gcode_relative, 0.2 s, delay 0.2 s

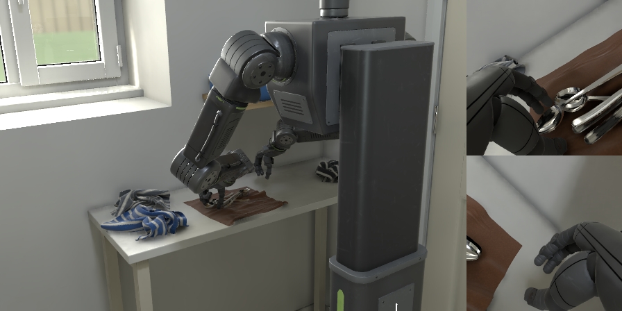R 542 -149 862, 7 0 -100, 100 1 7, 25, tips 13 20 104, 20 58 105, 5 58 105, -8 34 55, -18 33 50. L 514 73 818, 16 1 -99, -92 -37 -16, 38, tips 13 -14 105, 20 -65 105, 5 -64 105, -8 -34 55, -18 -33 50. Base. Camera -798 792 1420, 82 -50 -29, -53 -85 -3

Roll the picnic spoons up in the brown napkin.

T1 G91 G1 X0.0 Y0.0 Z0.0 A0.0 B0.0 C0.0 S25.2
T2 G91 G1 X0.0 Y0.0 Z0.0 A0.0 B0.0 C0.0 S36.4
T2 M100 (thumb) -0.1 -1.7 0.0
T2 M100 (index) -0.5 1.3 -0.3
T2 M100 (middle) 0.3 1.8 0.1
